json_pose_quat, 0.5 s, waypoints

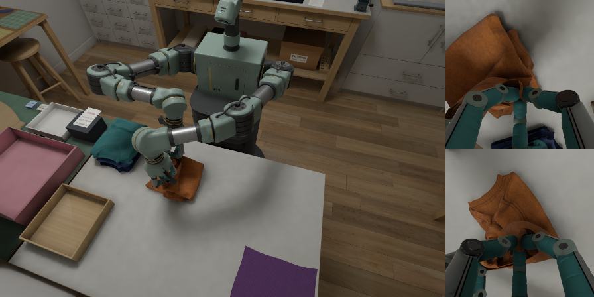R 444 -113 102, 27 -4 -96, -48 86 -17, 3, tips 0 -10 143, 9 4 142, -7 4 142. L 555 -109 100, -2 -4 -100, 100 0 -2, 3, tips 0 11 143, 8 -4 142, -8 -4 142. Base. Camera 886 226 863, -56 -17 -81, -29 96 0
{"right": {"position": [0.444, -0.113, 0.102], "rotation": [0.127, -0.257, 0.956, -0.056], "gripper": 0.003, "thumb": [0.000, -0.010, 0.143], "index": [0.009, 0.004, 0.142], "middle": [-0.007, 0.004, 0.142]}, "left": {"position": [0.555, -0.109, 0.100], "rotation": [0.007, 0.708, 0.706, -0.021], "gripper": 0.003, "thumb": [0.000, 0.011, 0.143], "index": [0.008, -0.004, 0.142], "middle": [-0.008, -0.004, 0.142]}, "base": [0.000, 0.000, 0.000]}

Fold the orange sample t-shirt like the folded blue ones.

{"right": {"position": [0.444, -0.134, 0.070], "rotation": [0.133, -0.255, 0.957, -0.037], "gripper": 0.020, "thumb": [0.000, 0.011, 0.129], "index": [-0.018, -0.010, 0.120], "middle": [0.019, -0.011, 0.120]}, "left": {"position": [0.556, -0.130, 0.067], "rotation": [-0.001, 0.708, 0.706, 0.001], "gripper": 0.019, "thumb": [0.000, -0.011, 0.129], "index": [-0.018, 0.010, 0.121], "middle": [0.018, 0.010, 0.120]}, "base": [0.000, 0.000, -0.001]}
